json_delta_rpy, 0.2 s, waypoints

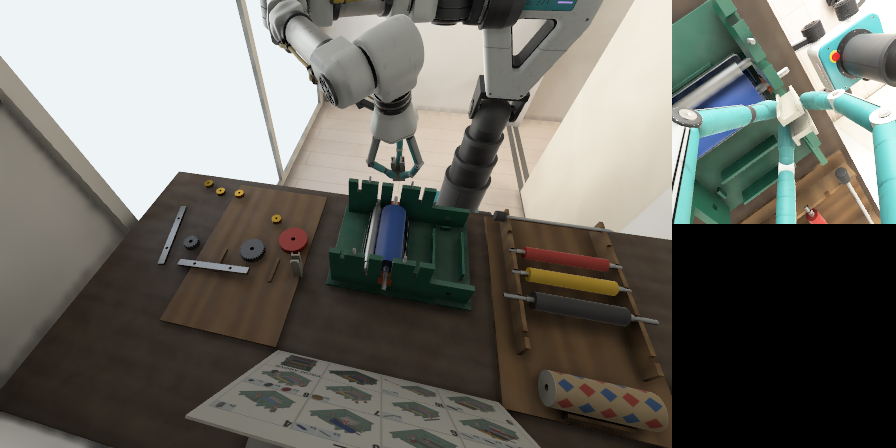R 412 -264 181, -27 12 -95, -45 86 24, 17, tips 0 -10 200, 20 11 203, -9 8 200. Base. Camera 947 -266 644, -61 -17 -77, -22 97 -4

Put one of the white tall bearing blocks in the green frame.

{"arm": {"position": {"x": 0.7, "y": 1.9, "z": -15.2}, "rotation": {"roll": 0.3, "pitch": -0.2, "yaw": 0.6}, "grip": 0.01, "thumb": {"thumb_x": 0.0, "thumb_y": 1.1, "thumb_z": -0.2}, "index": {"index_x": -12.1, "index_y": -6.1, "index_z": -3.8}, "middle": {"middle_x": 5.4, "middle_y": 3.2, "middle_z": -1.0}}, "base": {"forward": 0.0, "left": 0.2, "turn_left": 0.0}}
